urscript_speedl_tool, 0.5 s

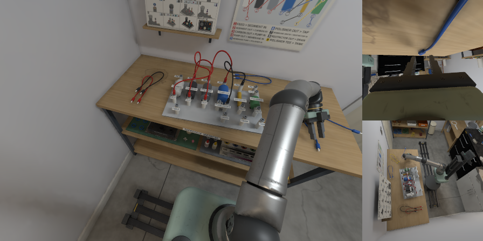R 645 583 338, 17 59 -79, 98 -1 21, 35. Base. Camera 1423, 0 80 59, 100 0 0

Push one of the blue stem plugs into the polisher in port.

speedl(in_tool([-0.002, 0.000, 0.075, 0.05, 0.02, 0.03]), a=5)
rq_move(174)
set_base([0.000, 0.000, 0.000])
